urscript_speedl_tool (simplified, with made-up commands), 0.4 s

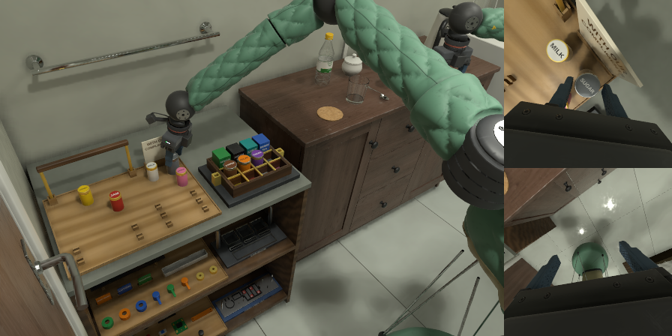R 626 592 1139, 0 100 0, 97 0 26, 110. L -229 801 989, -21 98 8, 35 0 94, 54. Base. Camera 1609, 2 65 76, 100 -3 0

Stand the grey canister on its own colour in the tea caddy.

right: speedl(in_tool([0.000, 0.001, 0.000, 0.00, 0.00, 0.00]), a=5)
right: rq_move(0)
left: speedl(in_tool([-0.001, 0.001, 0.001, 0.03, 0.00, -0.01]), a=5)
left: rq_move(169)
set_base([0.000, 0.000, 0.000])
